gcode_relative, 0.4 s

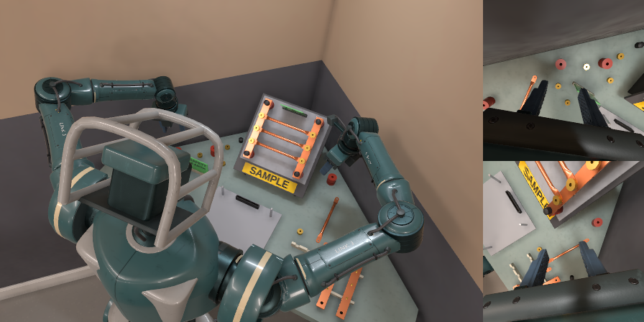R 557 -222 238, 8 26 -96, 95 -30 0, 52. L 497 311 176, 13 5 -99, 34 -94 0, 52. Base. Camera -228 -315 1178, 56 28 -78, 47 -88 2

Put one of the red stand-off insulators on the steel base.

T1 G91 G1 X67.6 Y-4.5 Z-66.7 A3.3 B-0.8 C-24.8 S52.1
T2 G91 G1 X19.7 Y16.2 Z-79.6 A0.7 B-1.4 C3.3 S51.8
